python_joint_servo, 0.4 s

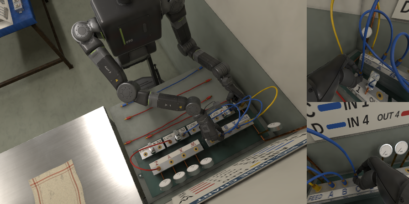R joints 65 -10 -70 48 16 -48 108, 654 179 157, 29 63 -72, 91 -41 1, 1, tips 16 36 124, 16 60 125, 7 45 62, -10 44 55, -22 42 50. L joints 10 14 9 102 9 -57 61, 550 334 87, 56 -41 -72, -62 -78 -4, 1, tips 17 -35 124, 16 -59 125, 7 -45 63, -10 -43 56, -22 -42 51. Torso joints 391. Base. Camera 709 -151 1076, -36 10 -93, 42 90 -7
right.servo_j([1.140, -0.179, -1.214, 0.834, 0.286, -0.838, 1.888])
right.gripper.move(0.001)
right.move_thumb(0.016, 0.036, 0.124)
right.move_index(0.016, 0.060, 0.125)
right.move_middle(0.007, 0.045, 0.062)
right.move_ring(-0.010, 0.044, 0.055)
right.move_little(-0.022, 0.042, 0.050)
left.servo_j([0.167, 0.239, 0.152, 1.783, 0.155, -0.989, 1.063])
left.gripper.move(0.001)
left.move_thumb(0.017, -0.035, 0.124)
left.move_index(0.016, -0.059, 0.125)
left.move_middle(0.007, -0.045, 0.063)
left.move_ring(-0.010, -0.043, 0.056)
left.move_little(-0.022, -0.042, 0.051)
torso.move(0.391)
base.move(0.000, 0.000, 0.000)

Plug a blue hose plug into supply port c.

right.servo_j([1.140, -0.179, -1.214, 0.835, 0.286, -0.838, 1.889])
right.gripper.move(0.000)
right.move_thumb(0.017, 0.051, 0.119)
right.move_index(0.018, 0.043, 0.119)
right.move_middle(0.007, 0.045, 0.063)
right.move_ring(-0.010, 0.043, 0.056)
left.gripper.move(0.000)
left.move_thumb(0.017, -0.051, 0.118)
left.move_index(0.019, -0.042, 0.119)
left.move_ring(-0.010, -0.044, 0.055)
left.move_little(-0.021, -0.042, 0.051)
base.move(0.000, 0.000, -0.001)
